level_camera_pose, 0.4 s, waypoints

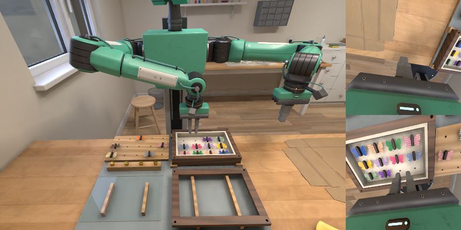R 73 427 554, 0 100 0, -100 0 0, 14. L 417 364 535, 0 100 0, -100 0 -1, 0. Base. Camera 528, -2 53 85, 100 3 0
R518607388500600500400500500014 L604591384500600500400500499000 B500500500

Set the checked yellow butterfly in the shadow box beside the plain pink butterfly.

R481607381500600500400500500014
